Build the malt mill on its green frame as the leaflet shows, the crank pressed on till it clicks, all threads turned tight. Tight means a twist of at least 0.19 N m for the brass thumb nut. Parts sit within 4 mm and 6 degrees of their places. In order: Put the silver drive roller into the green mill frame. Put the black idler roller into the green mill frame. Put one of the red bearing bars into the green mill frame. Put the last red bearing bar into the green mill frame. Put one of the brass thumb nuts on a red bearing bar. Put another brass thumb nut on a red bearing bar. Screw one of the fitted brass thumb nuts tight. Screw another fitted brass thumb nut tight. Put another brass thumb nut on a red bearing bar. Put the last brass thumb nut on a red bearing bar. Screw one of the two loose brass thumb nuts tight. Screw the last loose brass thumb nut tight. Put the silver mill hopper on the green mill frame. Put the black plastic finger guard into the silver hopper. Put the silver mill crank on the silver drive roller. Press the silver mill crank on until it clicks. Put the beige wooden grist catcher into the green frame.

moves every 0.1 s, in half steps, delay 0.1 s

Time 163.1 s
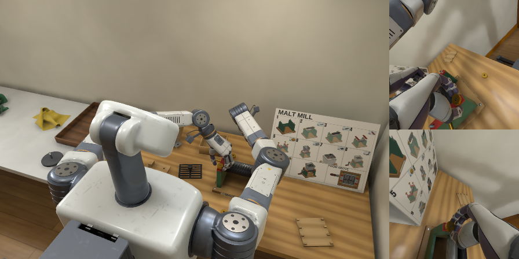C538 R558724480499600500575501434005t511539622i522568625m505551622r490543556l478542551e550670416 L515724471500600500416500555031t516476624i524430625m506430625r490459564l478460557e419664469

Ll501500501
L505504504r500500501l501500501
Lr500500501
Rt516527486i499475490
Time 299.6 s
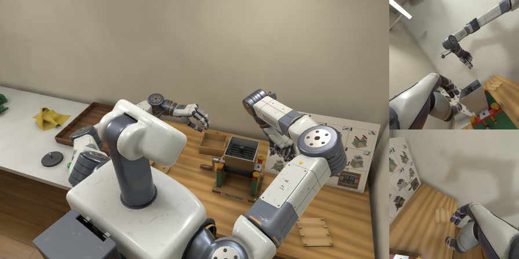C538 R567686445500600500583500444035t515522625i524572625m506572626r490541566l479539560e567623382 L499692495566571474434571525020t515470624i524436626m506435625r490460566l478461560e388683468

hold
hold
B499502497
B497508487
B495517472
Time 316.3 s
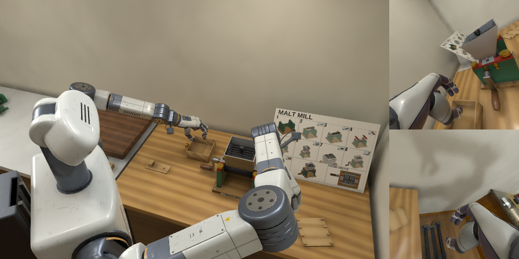C538 R557686393500600500544500410035t515522625i524572625m506572626r490541566l479539560e526623337 L494723516530595504406530486032t515477624i524430625m507430625r490460566l479461560e380656504

L487518517500518500500
L489516517500518500500
L489516516502520501500
L487520517500522500500
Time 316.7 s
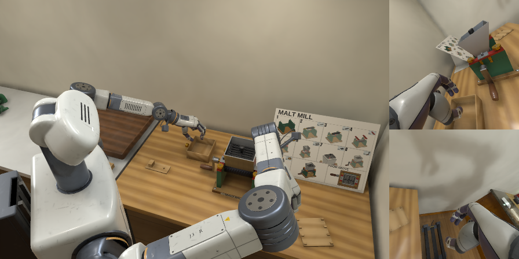C538 R557686393500600500544500410035t515522625i524572625m506572626r490541566l479539560e526623337 L491727519530595501405530498032t515477624i524430625m507430625r490460566l479461560e381657504

L477532522500528500500
L469540528500536500500
L467542528501536498500
L469536526501532498500
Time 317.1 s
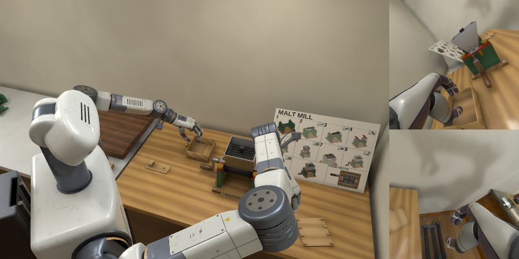C538 R557686393500600500544500410035t515522625i524572625m506572626r490541566l479539560e526623337 L486733524529595494406530519032t515477624i524430625m507430625r490460566l479461560e383662504

L476528518500522500500
L484520512500516500500
L492510506
hold
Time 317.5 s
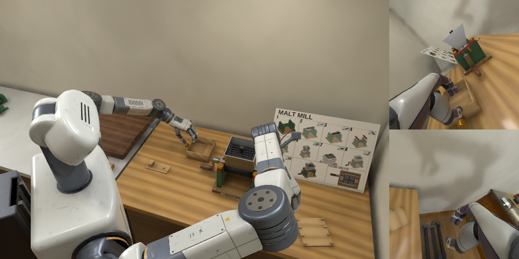C538 R557686393500600500544500410035t515522625i524572625m506572626r490541566l479539560e526623337 L482739527529595490411531533032t515477624i524430625m507430625r490460566l479461560e385667504

hold
L501518502500502500500t500497500i499503500m500503500
L503538503t500498500i499501500m500501500
L503550503499502502500t500493499i499504499m500503499r500500498l500500498
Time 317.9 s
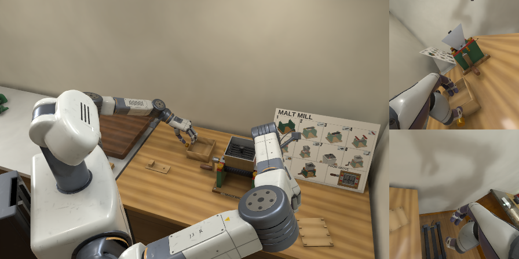C538 R557686392500600500544500410035t515522625i524572625m506572626r490541566l479539560e526623337 L482741528529595489411531533029t515476624i524431625m507431625r490460566l479461560e387670504

L503548503t500500501i500501500m500501500r500499500l500501500e515542492
L502540501t500494499i500504499m500503499r500500499l500500499e511540491
L499530498t500500501i500499500m500500501r500500501l500500501e507530492
L500514500t500492498i500503499m500503499r500500499l500499499
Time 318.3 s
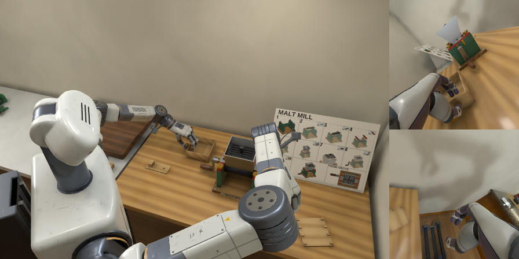C538 R557686393500600500544500410035t515522625i524572625m506572626r490541566l479539560e526622337 L482750528528595489411530534023t515471624i523434624m507434624r490460565l479461559e389677502

Lt500499500i500499500m500500501r500500501l500500501
Lt499503501i500499501m500499501
hold
Lt500498501i500502501m500505500
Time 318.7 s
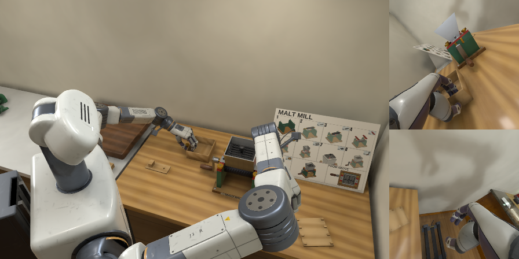C538 R557686393500600500544500410035t515522625i524572625m506572626r490541566l479539560e526622337 L482751528528595489411530534023t515471624i523433625m507433625r490460566l478461560e389678502

Li500504500
Lt500494500i500505500m500505500
Lt500495500i500505500m500505500
Lt500495500i500505500m500505500
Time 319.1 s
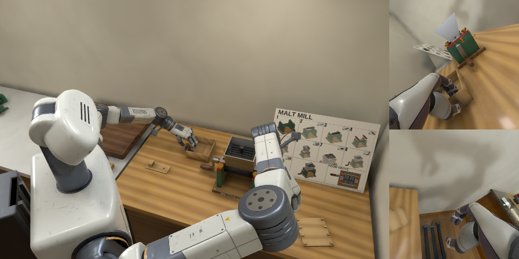C538 R557686393500600500544500410035t515522625i524572625m506572626r490541566l479539560e526622337 L482751528528595489411530534014t515467625i523437625m507439625r490460566l478461560e389678502

Lt500495500i500505500m500505500
Lt500497500i500505500m500505500
Lt500501500i500505500m500505500
Li500506500m500501500
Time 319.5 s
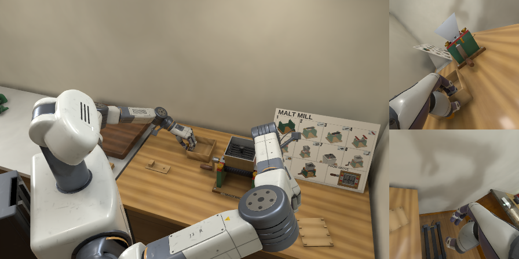C538 R557686393500600500544500410035t515522625i524572625m506572626r490541566l479539560e526622337 L482751528528595489411530534004t515463625i523444626m507444626r490460566l478461560e389678502

Lt500498499i500503499m500502499
Lt501489497i499502498m499503498r500500499l501500499
Lt501483494i499504497m499507496r500500497l501500497
Lt502480493i498507497m499509496
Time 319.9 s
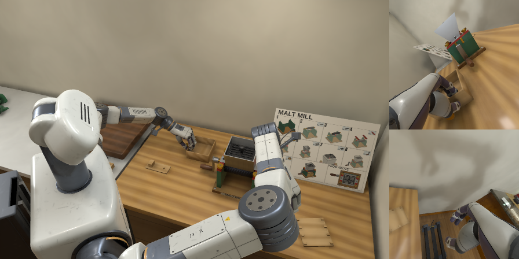C538 R557686393500600500544500410035t515522625i524572625m506572626r490541566l479539560e526622337 L482751528528595489411530534002t515463624i523446625m506446625r490460566l479461559e389678502

Lt502482494i498508497r500500497l501500497
Lt502483494r500500497l501500497
Li499509497m499510495
Lr500500497l500500498
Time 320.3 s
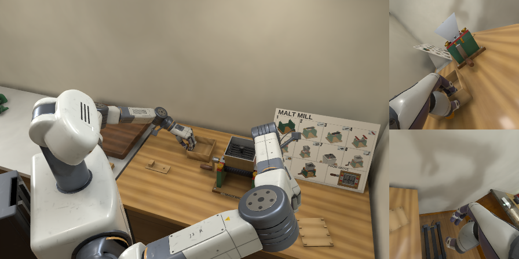C538 R557686393500600500544500410035t515522625i524572625m506572626r490541566l479539560e526622337 L482751528528595489411530534000t515461624i523445625m506446626r490460561l479461555e389678502

L500498500r500500497l500500498
L500488500
L500476500r500499498l500499498
L500470500
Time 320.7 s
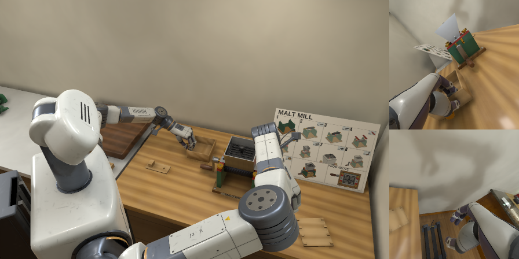C538 R557686393500600500544500410035t515522625i524572625m506572626r490541566l479539560e526622337 L482749528528595489411530534000t515461624i524446625m506446626r490460558l479461553e389676502

L498470499
L500474500t501484494r499499499l500499499
L500482500
L499490502
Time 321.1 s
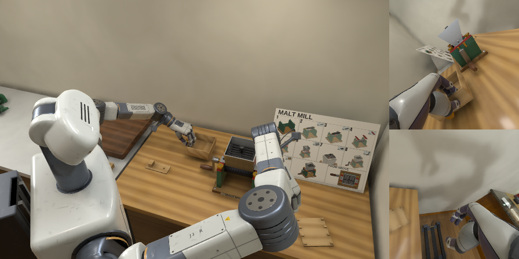C538 R557686393500600500544500410035t515522625i524572625m506572626r490541566l479539560e526622337 L482744528528595489411530534000t515461624i524446625m506446626r490459557l478459551e387673503

Lr500499499l500499499
hold
L501500498501500498500
hold
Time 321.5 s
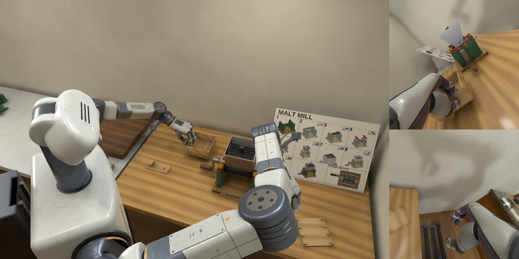C538 R557686393500600500544500410035t515522625i524572625m506572626r490541566l479539560e526622337 L482744528528595489411530534000t515461624i524446625m506446626r490458556l478458551e387673503

hold
L500498500
Le497510497
Le495518494
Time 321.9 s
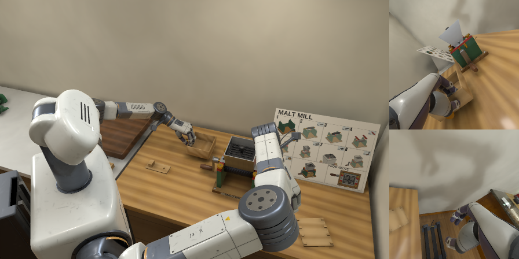C538 R557686393500600500544500410035t515522625i524572625m506572626r490541566l479539560e526622337 L482744528529595490411530534000t515461624i524446625m506446626r490458556l478458550e387674503

Le495530490
Le493532488
Le497532489
Le498532487
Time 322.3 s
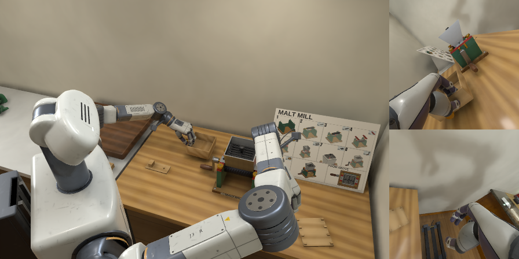C538 R557686393500600500544500410035t515522625i524572625m506572626r490541566l479539560e526623337 L482744528529595489411531534000t515461624i524446625m506446626r490458556l478458550e385680501

Le498536485
Le501540484
L499500502
Le502514494
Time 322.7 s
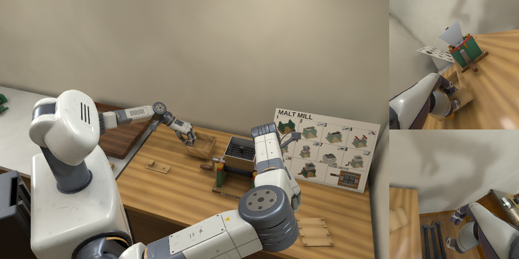C538 R557686393500600500544500410035t515522625i524572625m506572626r490541566l479539560e526623337 L482744528529595489411531534000t515461624i524446625m506446626r490458556l478458550e385686497

hold
hold
hold
L489486488i497509496m500510494r500499500
